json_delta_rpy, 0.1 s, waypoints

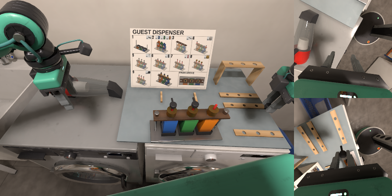R 324 -474 202, 0 1 -100, -91 42 0, 22. L 443 158 252, 0 0 -100, -100 -3 0, 54. Base. Camera 130 -17 570, 64 -13 -76, -20 -98 0

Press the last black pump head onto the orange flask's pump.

{"right": {"position": {"x": 7.7, "y": 31.3, "z": 18.9}, "rotation": {"roll": 0.1, "pitch": 0.0, "yaw": 19.5}, "grip": 0.11}, "left": {"position": {"x": -0.4, "y": 0.3, "z": -0.5}, "rotation": {"roll": 0.1, "pitch": 0.0, "yaw": -0.6}}, "base": {"forward": 0.0, "left": -0.4, "turn_left": 0.0}}
